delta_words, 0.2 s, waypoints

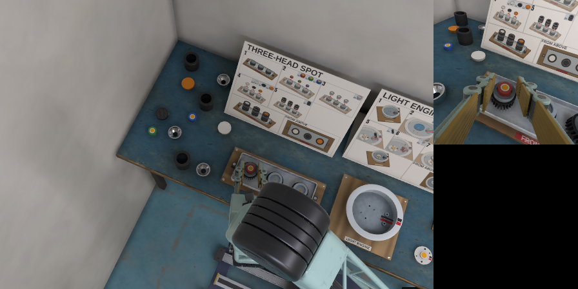R 122 1325 366, 8 57 82, 99 0 -10, 45. Base. Camera 1412, 1 95 32, 100 -1 0

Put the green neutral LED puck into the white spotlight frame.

R left 7 up 11 away 4 tipaway 0 B500500500
